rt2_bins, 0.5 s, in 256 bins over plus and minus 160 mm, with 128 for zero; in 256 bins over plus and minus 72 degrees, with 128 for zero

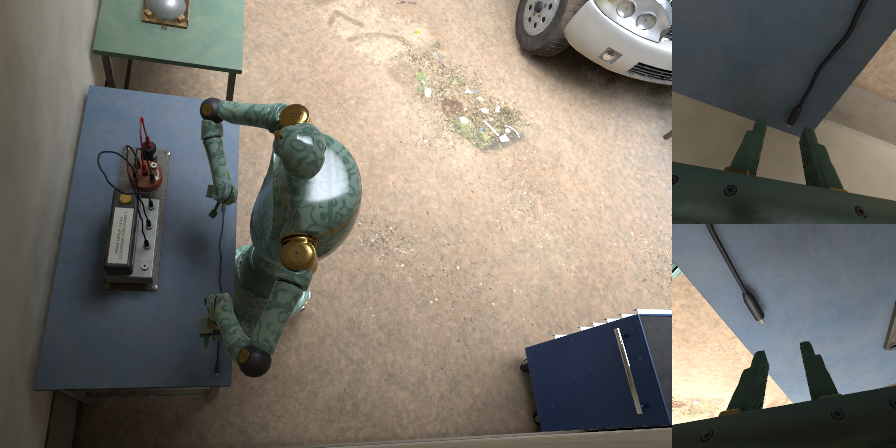R 258 -175 111, 5 -41 -91, 99 -11 11, 34. L 258 405 112, 4 39 -92, -99 -11 -9, 35. Base. Camera 326 744 1924, -26 -40 -88, -96 5 26

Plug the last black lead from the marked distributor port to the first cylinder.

0 109 136 100 114 138 136 175 110 171 101 142 138 120 173 128 128 128
